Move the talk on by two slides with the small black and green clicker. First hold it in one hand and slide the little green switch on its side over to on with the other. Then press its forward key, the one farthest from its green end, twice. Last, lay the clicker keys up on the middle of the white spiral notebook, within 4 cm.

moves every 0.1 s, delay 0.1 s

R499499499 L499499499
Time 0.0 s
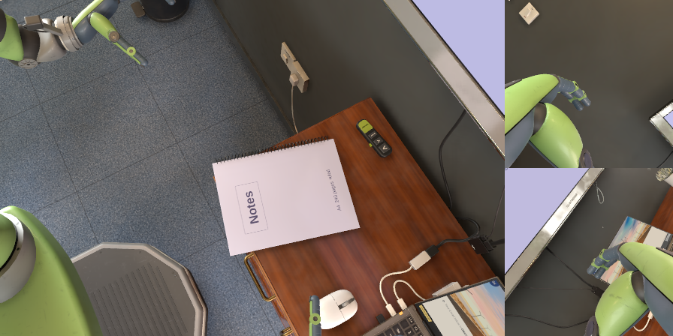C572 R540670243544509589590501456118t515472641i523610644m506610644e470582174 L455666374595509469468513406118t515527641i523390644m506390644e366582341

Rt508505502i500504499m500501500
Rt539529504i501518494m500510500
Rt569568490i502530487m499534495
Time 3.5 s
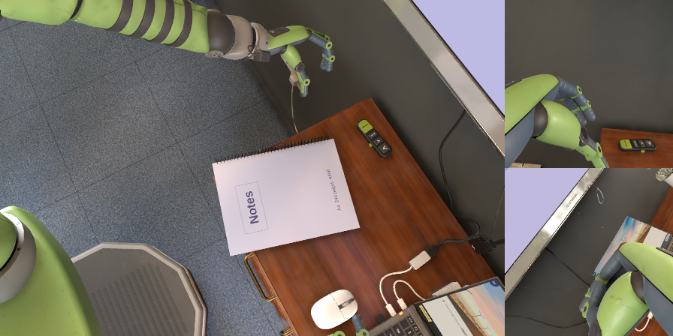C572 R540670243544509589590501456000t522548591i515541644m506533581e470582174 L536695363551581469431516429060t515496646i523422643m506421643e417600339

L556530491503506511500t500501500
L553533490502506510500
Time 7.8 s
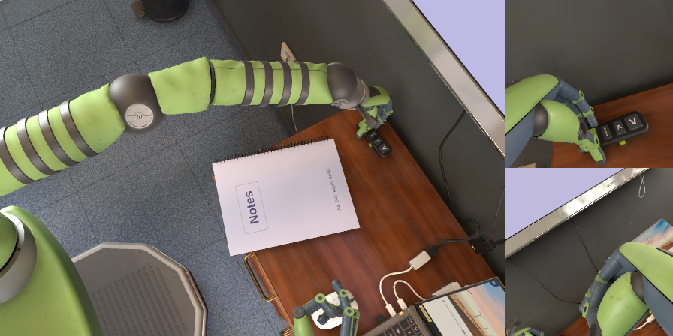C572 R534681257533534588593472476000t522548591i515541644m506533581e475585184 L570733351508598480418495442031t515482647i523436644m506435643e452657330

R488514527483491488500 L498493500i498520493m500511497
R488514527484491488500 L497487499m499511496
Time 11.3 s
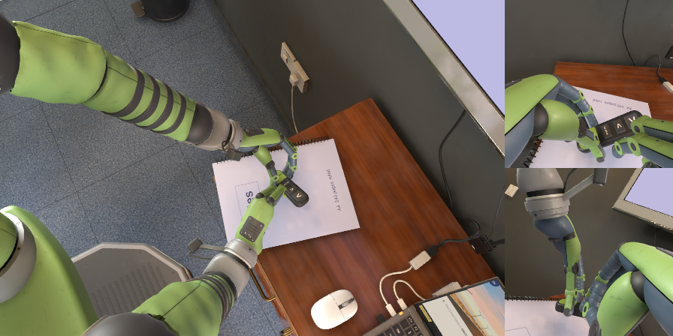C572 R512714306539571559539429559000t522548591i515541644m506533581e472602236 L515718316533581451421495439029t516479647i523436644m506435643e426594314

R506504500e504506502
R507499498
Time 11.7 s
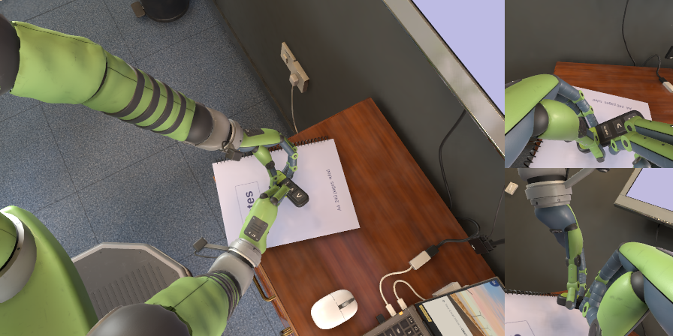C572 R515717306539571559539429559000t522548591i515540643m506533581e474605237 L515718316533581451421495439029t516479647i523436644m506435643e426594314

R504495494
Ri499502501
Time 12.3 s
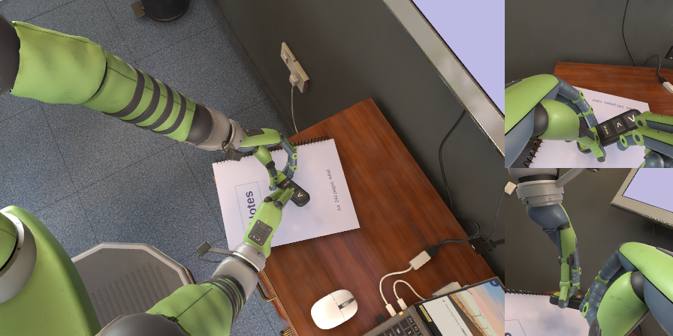C572 R516715304539571559539429559000t522548591i515541644m506533581e475603235 L515718316533581451421495438029t517479647i523436644m506436643e426594314

R504475497
R517474494i500500499
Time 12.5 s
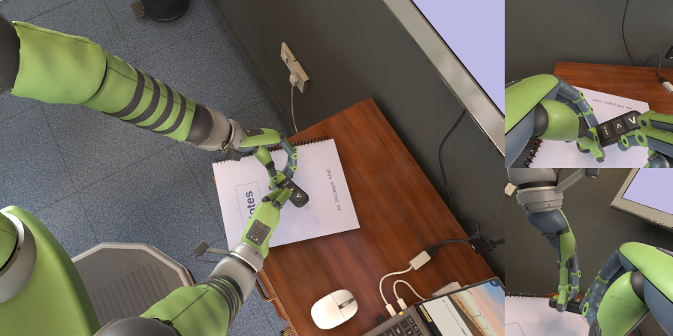C572 R515713304539571559539429559000t522548591i515542644m506533581e473601234 L515718316533581451421495439028t516479647i523436644m506435643e426594314

R525479493
R522487494
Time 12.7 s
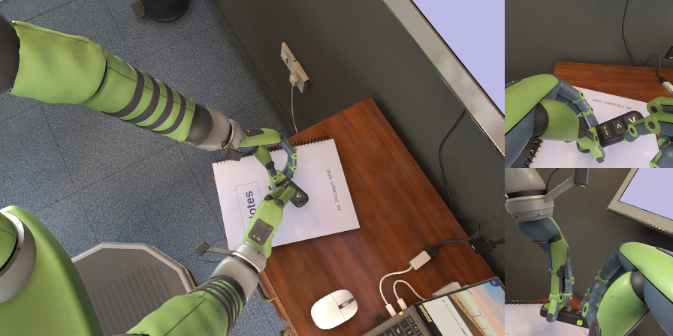C572 R517708303539571559539429559000t522548591i515542644m506533581e472598230 L515718316533581451421495439028t516479647i523436644m506435643e426594314

hold
hold
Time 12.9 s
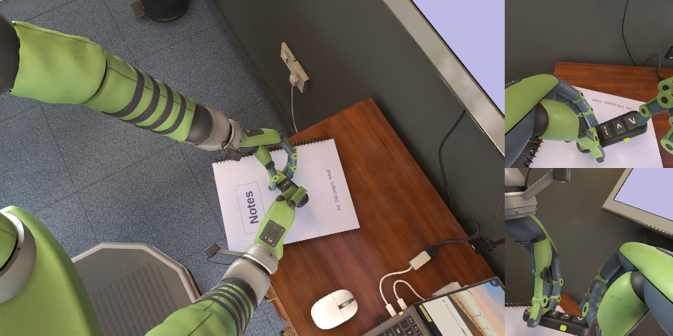C572 R522705302539571559539429559000t522548591i516541643m506533581e473596227 L515718316533581451421495439028t516479647i523436644m506435643e426594314

hold
R499499499i500500501
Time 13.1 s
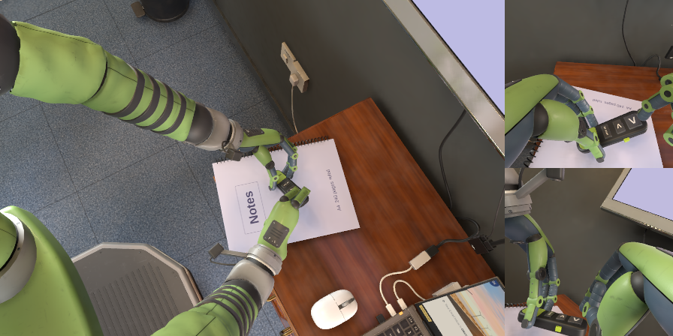C572 R523705302539571559539429559000t522548591i515541643m506533581e474596226 L515718316533581451421495439028t516479647i523436644m506435643e426594314

R499500500
R498506504
R498511509
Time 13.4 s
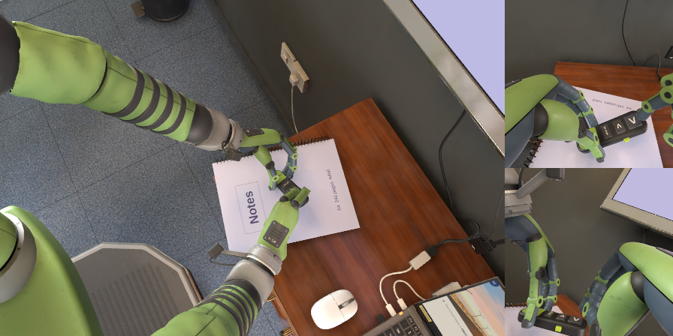C572 R523706302539571559539429559000t522548591i516541644m506533581e474596227 L515718315533581451421495439029t516479647i523436644m506435643e426594314

R499515507
R501514502
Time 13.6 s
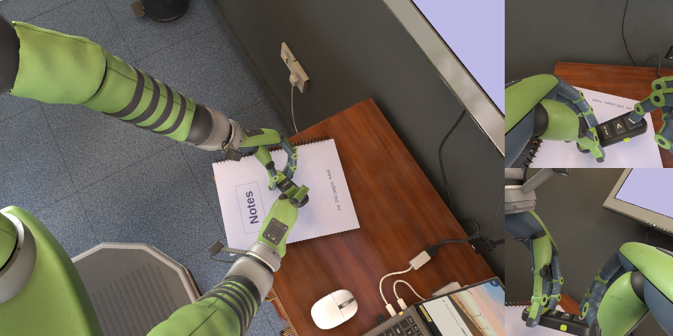C572 R523708304539571559539429559000t522548591i516541644m506533581e474598228 L515718316533581451421495439029t516479647i523436644m506435643e426594314

R502511497
R502508496
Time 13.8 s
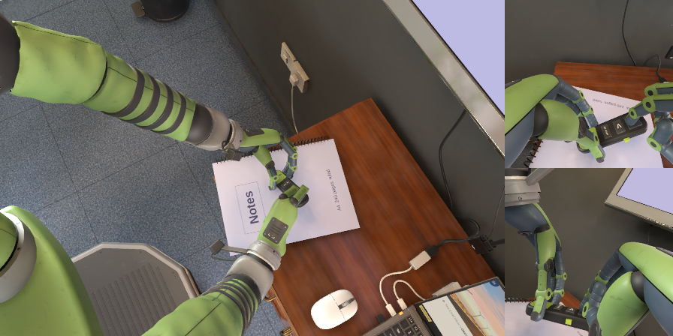C572 R523710304539571559539429559000t522548591i516541644m506533581e475600230 L515718316533581451421495439028t516479647i523436644m506435643e426594314

R501505497
R500501498
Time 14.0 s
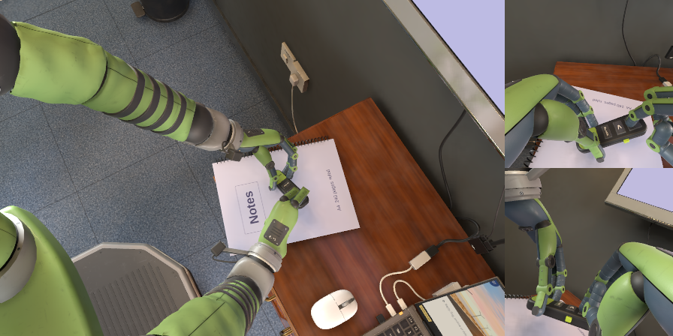C572 R524712303539571559539429559000t522548591i516541644m506533581e476601230 L515718315533581451421495439028t516479647i523436644m506435643e426594314

R497493501e495496501
R495486504e491491498
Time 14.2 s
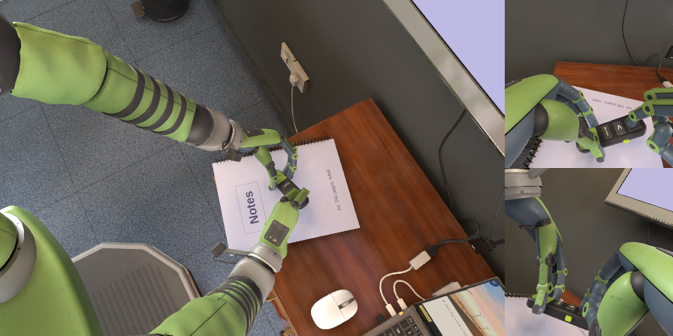C572 R524712303539571559539429559000t522548591i516542644m506533581e477602231 L515719315533581451421495439028t516479647i523436644m506435643e426594314

R495487504i499500499e492491498
Re497496498
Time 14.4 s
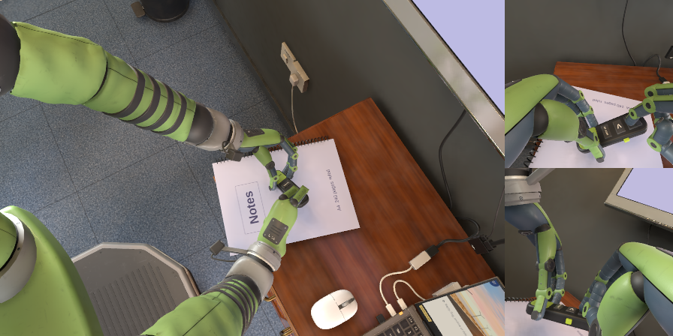C572 R523709304539571559539429559000t522548591i515541644m506533581e475600230 L515718316533581451421495439029t516479647i523436644m506435643e426594314

R500502499
R502508497
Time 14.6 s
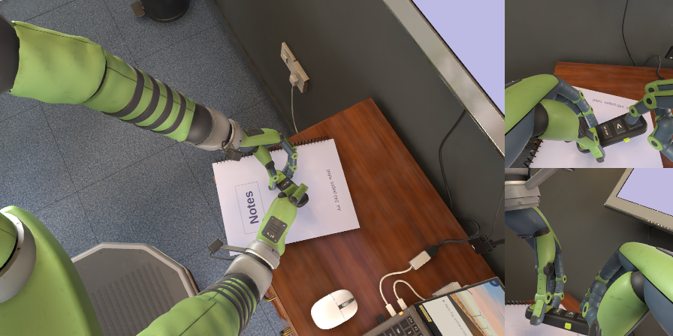C572 R523709304539571559539429559000t522548591i515541643m506533581e474599230 L515718316533581451421495439029t516479647i523436644m506435643e426594314

R503511495i500500501
R503510495
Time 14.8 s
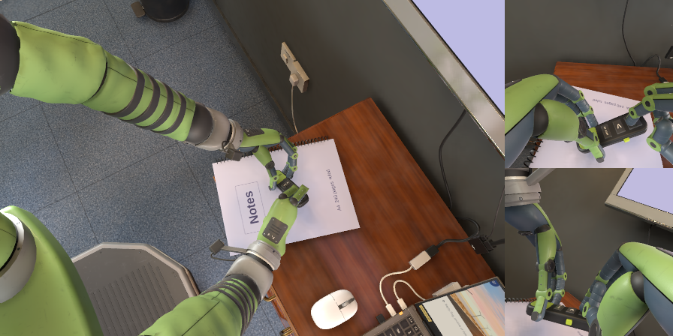C572 R523710304539571559539429559000t522548591i515541643m506533581e475600230 L515718316533581451421495439028t516479647i523436644m506435643e426594314

R502507496
R500502498
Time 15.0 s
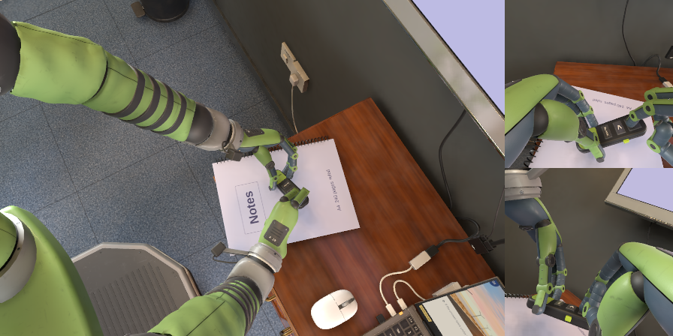C572 R524712303539571559539429559000t522548591i515542644m506533581e476601231 L515719315533581451421495439028t516479647i523436644m506435643e426594314

R497492502
R495483504i500500499 Lt501468498m500510497
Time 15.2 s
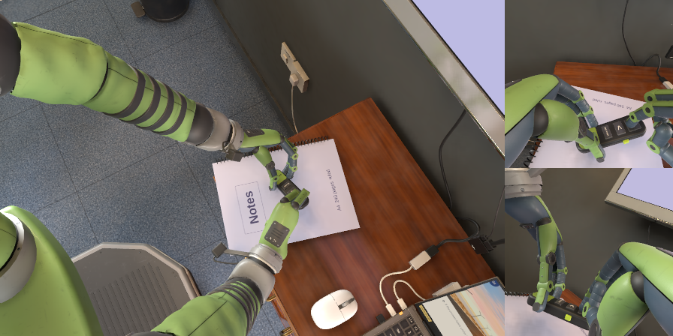C572 R524713303539571559539429559000t522548591i515542644m506533581e477602231 L515719315533581451421495439028t516479647i523436644m506436643e426594314

R497478499i500499499
R501479491
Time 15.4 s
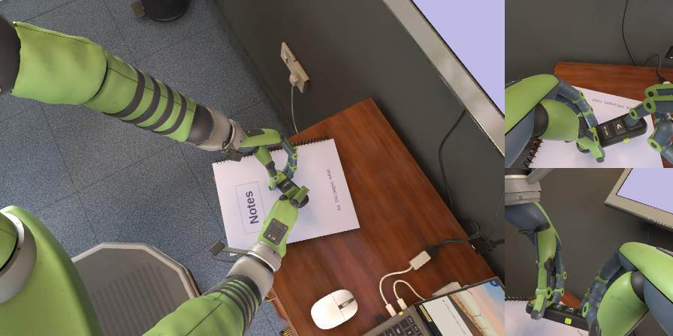C572 R523709304539571559539429559000t522548591i515541644m506533581e475600230 L515718316533581451421495439029t515479647i523436644m506435643e426594314

R503486489 L499499499500500499500
hold
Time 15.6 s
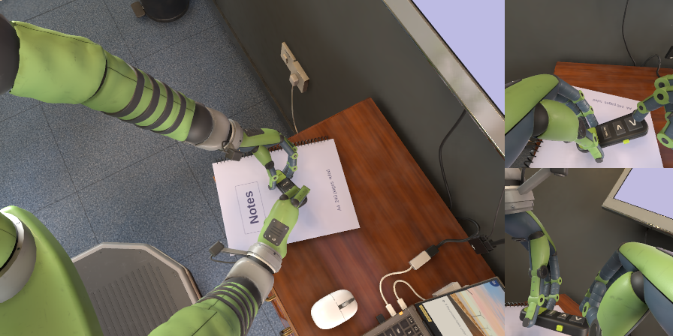C572 R524706302539571559539429559000t522548591i515541643m506533581e474597227 L515718316533581451421495439028t514479647i523436644m507435644e426594314

hold
hold
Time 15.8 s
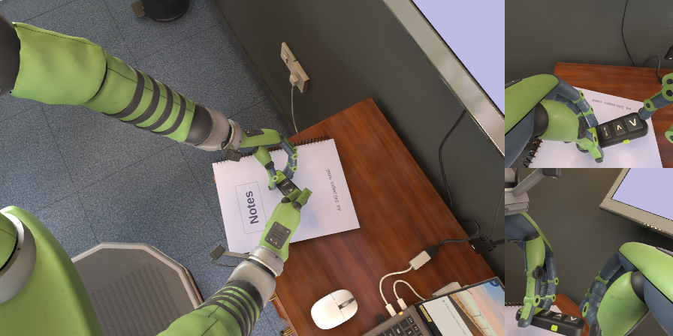C572 R524705301539571559539429559000t522548591i515541643m506533581e474596226 L515718315533581451421495439028t514479647i523436644m507435644e426594314

Lt505468497m499512495
hold
R500492496 L499502499503500503500
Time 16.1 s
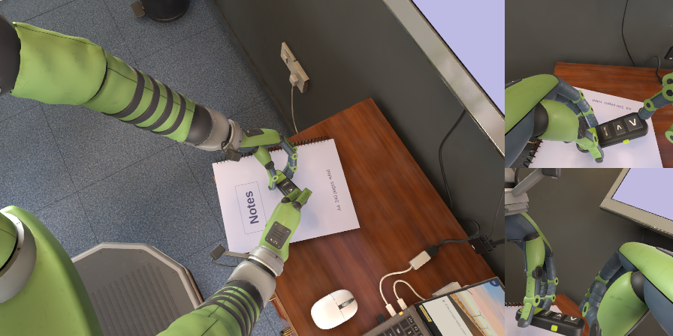C572 R524705301539571559539429559000t522548591i515541643m506533581e474596226 L515718315533581451421495439029t514479647i523436644m506435644e426594314

R501480491e493486486 L499506498508501507500
R503469481i500501500e489478474 L500510496514501511500
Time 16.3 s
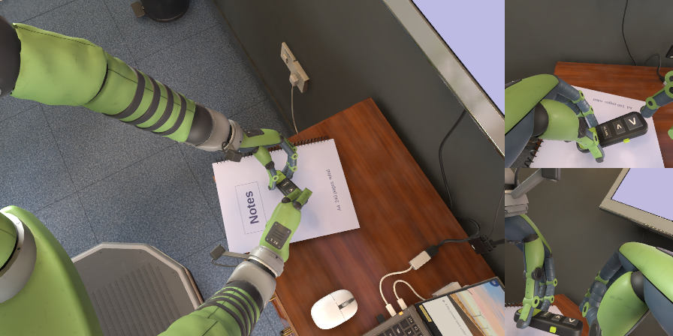C572 R524704301539571559539429559000t522548591i515541643m506533581e474596225 L515719316532582453421495439029t515479647i523436644m506435644e426594313

R505464472 L500512494517501514500
R507465464 L500513494518500515500
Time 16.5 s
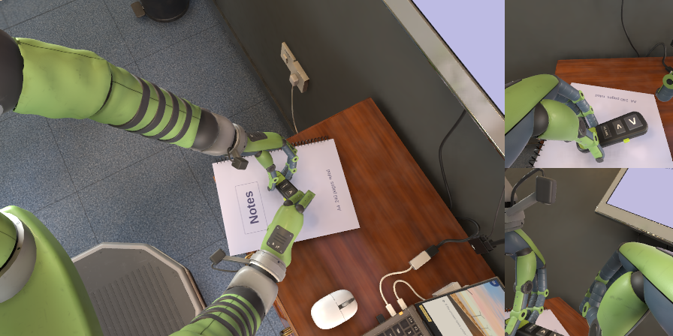C572 R525698297539571559539429559000t522548591i515541643m506533581e472592221 L514722315525588460421495439029t515479647i523436644m506435644e428594308

R508466461 L501513495517500514500
R508471462 L501513497514500511500
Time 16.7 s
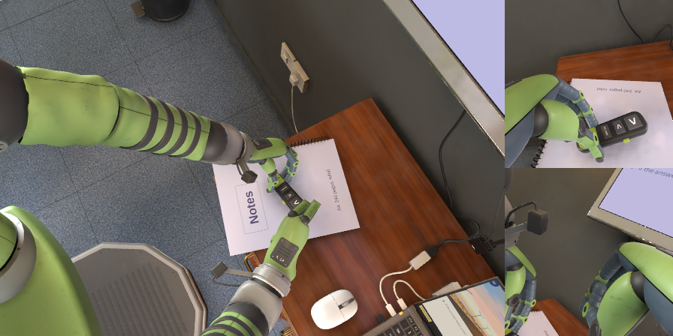C572 R526692291539571559539429559000t522548591i515541643m506533581e470587213 L514724315516594470422494438029t515479647i523436644m506435644e431594299

R507477466 L501511498
R504484476 L500508500504500503500
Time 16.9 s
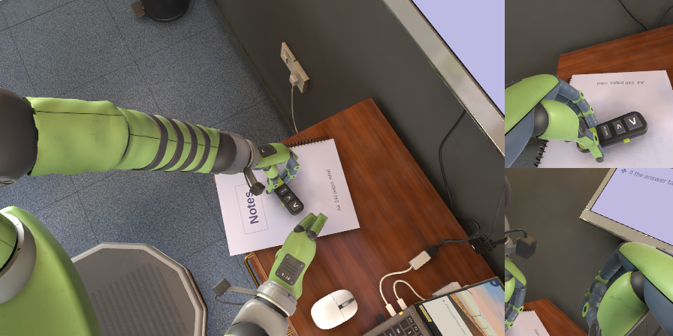C572 R528686282539571559539429559000t522548591i515541643m506533581e467582201 L514728315509597479422494438029t515479647i523436644m506435644e435597289

R502491487 L499504501
hold
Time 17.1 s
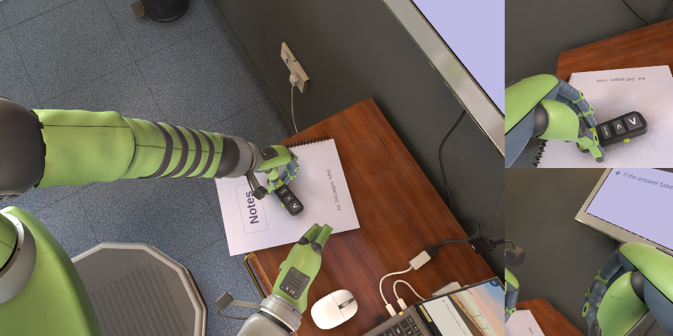C572 R529684279539571559539429559000t522548591i515541643m506533581e467581199 L514729315509598480422494438029t515479647i523436644m506435644e435598288

hold
hold
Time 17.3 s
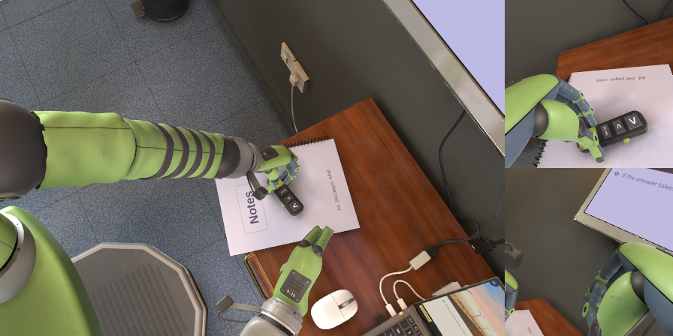C572 R529684279539571559539429559000t522548591i515541643m506533581e466580198 L514729315509598480422494438029t515479647i523436644m506435644e436598287

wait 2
R498499501
R498499502
hold
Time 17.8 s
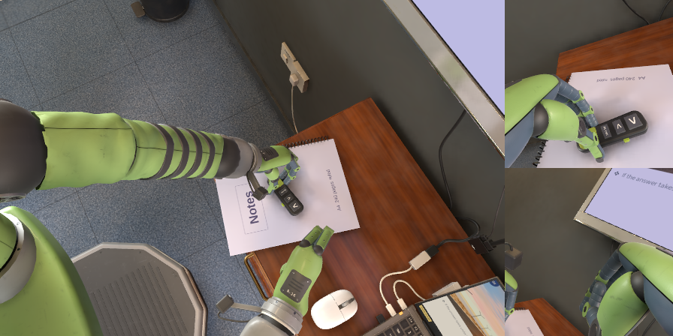C572 R529684279539571559539429559000t522548591i515541643m506533581e466580198 L514729315509598480422494438029t515479647i523436644m506435644e436598287

hold
hold
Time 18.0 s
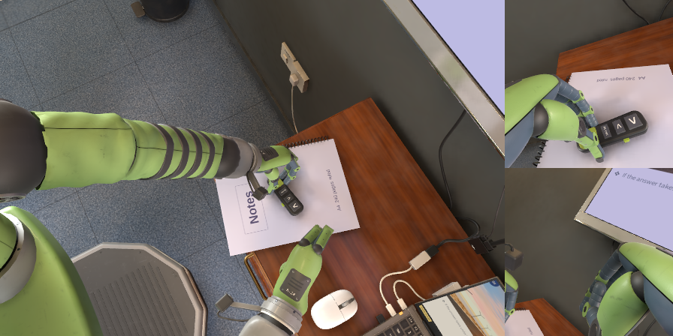C572 R529684279539571559539429559000t522548591i515541643m506533581e466580198 L514729315509598480422494438029t515479647i523436644m506435644e436598287

L499501500t503476500i498516495m500509497
Lt501492500i499505498m500503499
Lt500501500i500499500m500499500
Lt500501500
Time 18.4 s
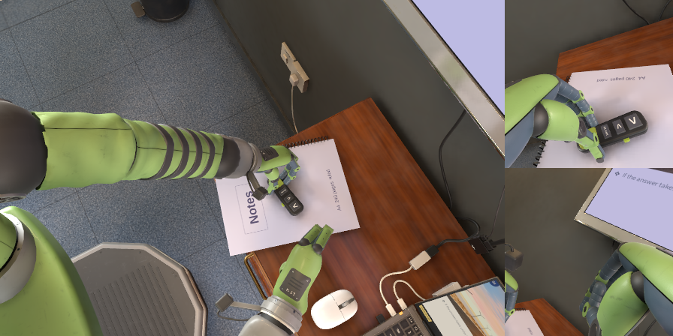C572 R529684279539571559539429559000t522548591i515541643m506533581e466580198 L514729315509598480422494438030t515480647i523435644m506435644e436598287

Lt500501500i500498500m500498500
Lt500501500i500498500m500497500
Lt500507500i500494500m500493501
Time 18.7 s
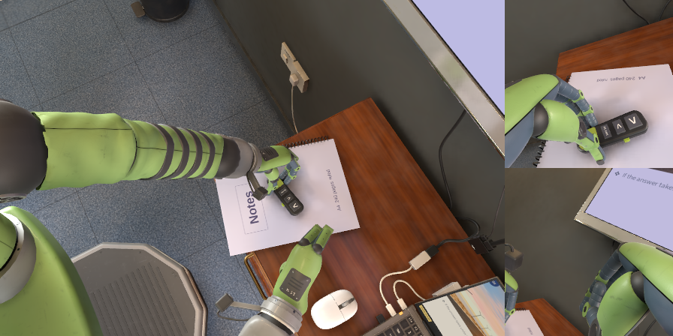C572 R529684279539571559539429559000t522548591i515541643m506533581e466580198 L514729315509598480422494438034t515482647i523433644m506434643e436598287

L499499500499500499500t500514499i500490500m500486501
L498492501497500498500t500519498i500486500m500482501
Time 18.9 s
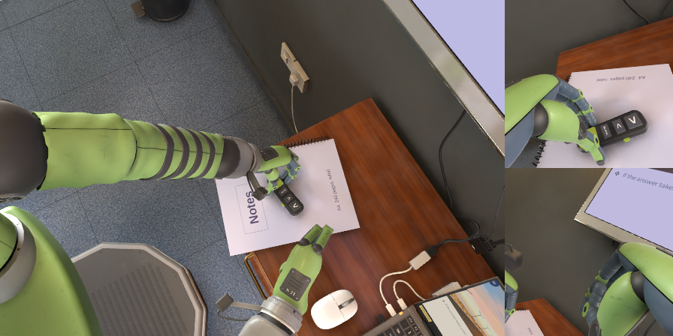C572 R529684279539571559539429559000t522548591i515541643m506533581e466580198 L514729315509598480422494438037t515483647i523432644m506433643e436598287

L497482503494500496500t500514498m499479500
L494467508489500493500t500507499
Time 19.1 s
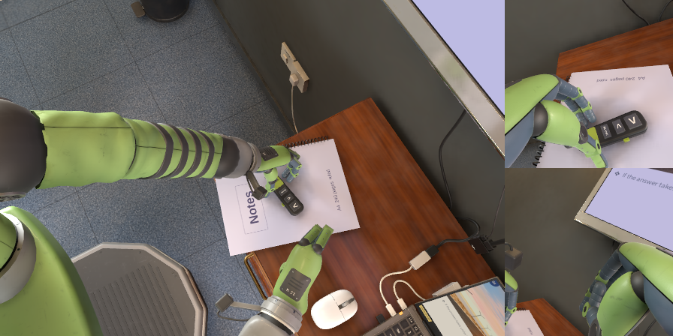C572 R529684279539571559539429559000t522548591i515541643m506533581e466580198 L514728315510597478422494438063t515498645i523421644m506418644e434596291

L490454514485500490500m500499500
L485451521483500489500m501506501e446476581
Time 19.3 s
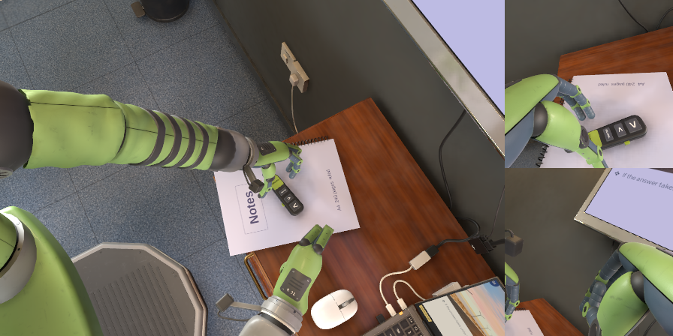C572 R529684279539571559539429559000t522548591i515541643m506533581e466580198 L514724315513596473422493438072t515501645i523418644m506411643e431594295

L483454525484500489500m501507501e444484578
L482462526485500490500m500504500e447493572
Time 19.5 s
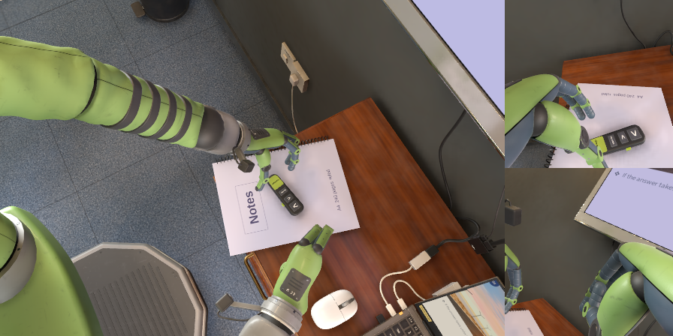C572 R529684279539571559539429559000t522548591i515541643m506533581e466580198 L511713319521590462421492439070t515501645i523418644m506415644e417587316

L482469527487500491500e451499563
L484478522490500493500e463502544
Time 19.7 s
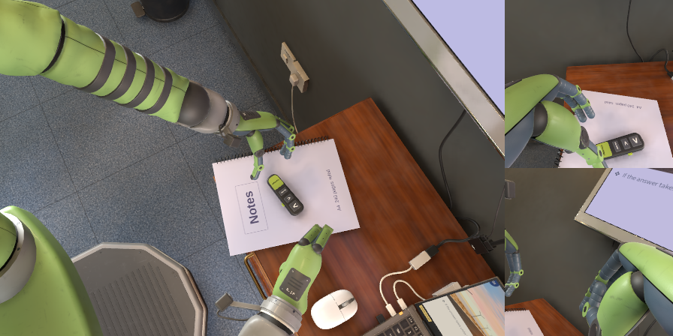C572 R529684279539571559539429559000t522548591i515541643m506533581e466580198 L509707323525586456421492440069t515501645i523418644m506417644e412587322

L490487512494501496500e479503524
Le493502510
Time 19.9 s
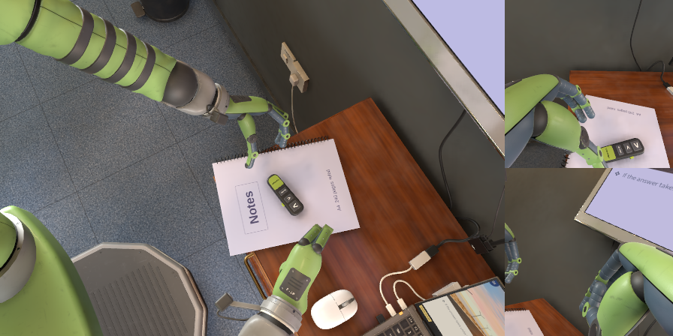C572 R529684280539571559539429559000t522548591i515541643m506533581e466580198 L507703327529582450421491440069t515501645i523418644m506417644e405587331

hold
hold
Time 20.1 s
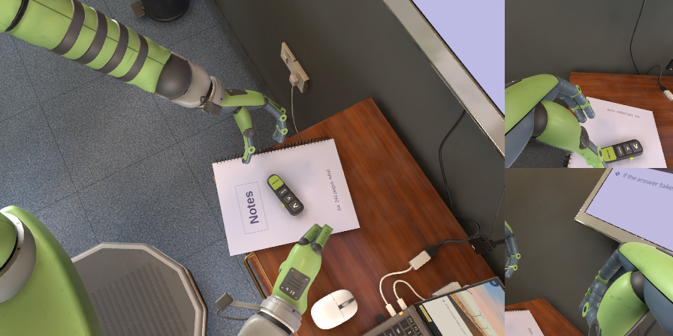C572 R529684280539571559539429559000t522548591i515541643m506533581e466580198 L506701328529580448420491441069t515501645i523418644m506417644e403587333

hold
hold
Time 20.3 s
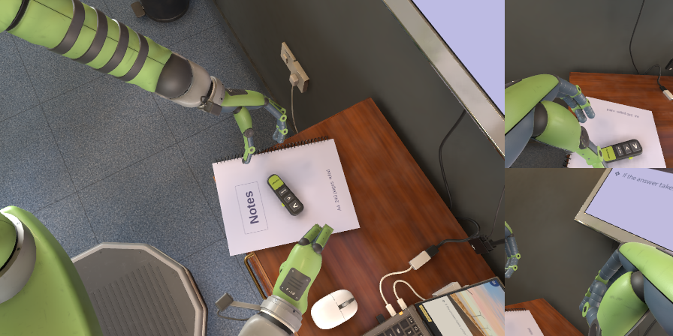C572 R529684280539571559539429559000t522548591i515541643m506533581e466580198 L506701328529580448420491441069t515501645i523418644m506417644e403587333

L499500499
L499501499
hold
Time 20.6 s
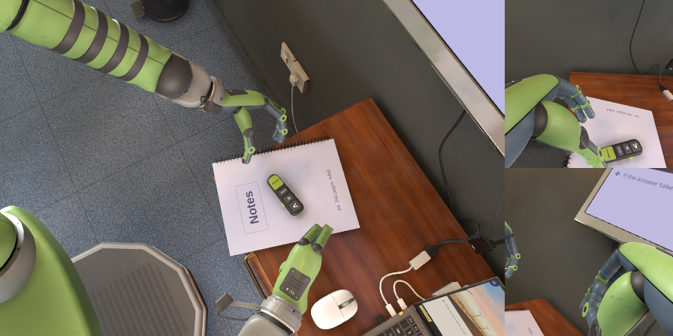C572 R529684280539571559539429559000t522548591i515541643m506533581e466580198 L506701328529580448420491441069t515501645i523418644m506417644e403587333

hold
hold
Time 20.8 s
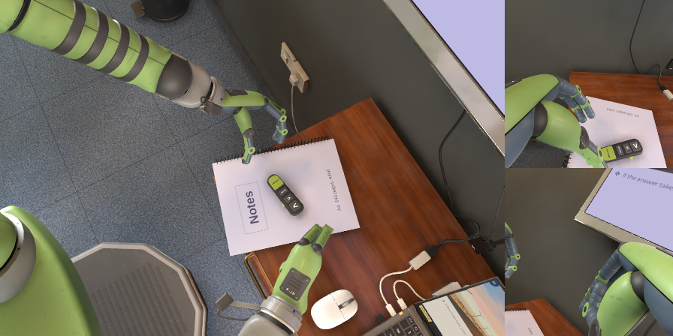C572 R529684279539571559539429559000t522548591i515541643m506533581e466580198 L506702328529580448420491441069t515501645i523418644m506417644e403587333

hold
hold
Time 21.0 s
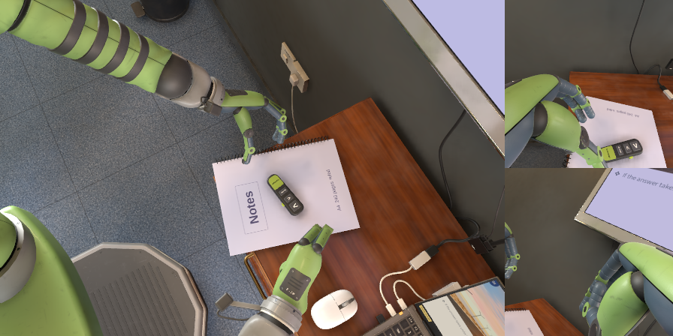C572 R529684279539571559539429559000t522548591i515541643m506533581e466580198 L506702328529580448420491441069t515501645i523418644m506417644e403587333

hold
hold
